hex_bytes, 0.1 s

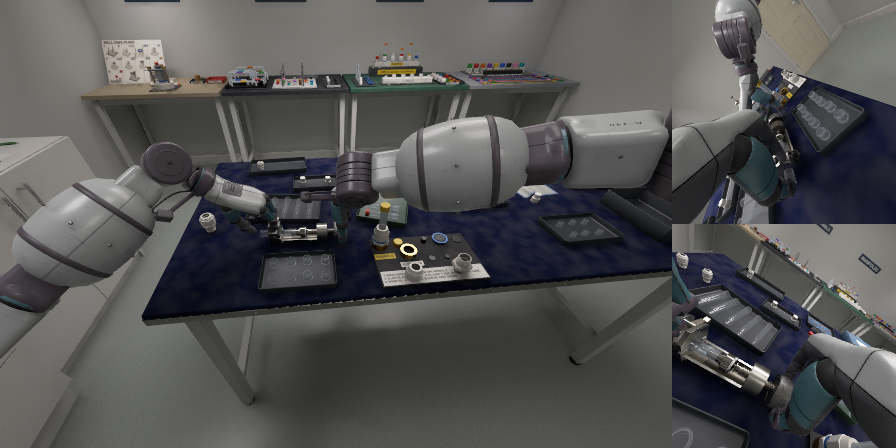R 16 471 541, 0 100 0, -3 0 100, 29, tips 22 23 153, 22 91 154, 9 54 87. L -195 446 514, 12 95 27, -99 13 -3, 17, tips 21 -32 153, 23 -85 155, 9 -55 93. Base. Head -1 40. Camera 506, 0 64 76, 100 0 0

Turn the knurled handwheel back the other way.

7FF7F580067D7FE803E268007EC8077FA8188078008027EF800800800800800800E04800800800800800800800800800800800800800800
